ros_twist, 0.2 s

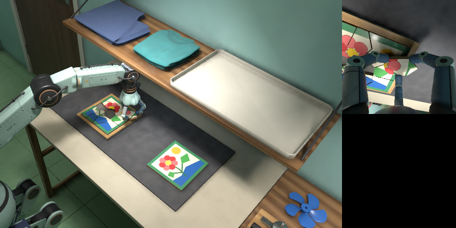R 612 -210 45, 0 0 -100, -15 -99 0, 48, tips 0 -31 136, 27 16 134, -29 16 135. Base. Camera -197 -1070 1178, 58 44 -69, 66 -75 7

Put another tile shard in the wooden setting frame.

twist: {linear: {x: -0.104, y: 0.100, z: -0.001}, angular: {x: 0.00, y: 0.00, z: -1.02}}
gripper: {position: 0.033}
thumb: {thumb_x: 0.000, thumb_y: 0.000, thumb_z: 0.000}
index: {index_x: 0.000, index_y: 0.000, index_z: 0.000}
middle: {middle_x: 0.000, middle_y: 0.000, middle_z: 0.000}
cmd_vel: {linear: {x: 0.000, y: 0.000}, angular: {z: 0.00}}
